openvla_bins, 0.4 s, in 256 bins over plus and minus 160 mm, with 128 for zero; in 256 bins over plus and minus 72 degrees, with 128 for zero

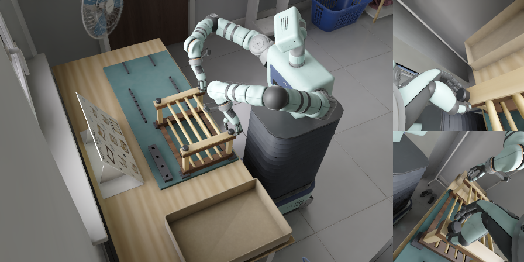R 23 -214 1868, -1 64 77, 28 74 -61, 34, tips 13 16 104, 18 63 106, 3 63 105. L 153 0 1690, -1 65 76, -77 -49 40, 34, tips 13 -16 105, 18 -62 105, 4 -62 105. Base. Camera 1489, 1 -64 -76

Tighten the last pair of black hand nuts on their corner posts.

128 128 128 128 128 128 107 128 128 128 128 128 128 128 128 128 128 128 128 128 128 128 74 128 123 128 128 134 128 128 132 128 128 128 128
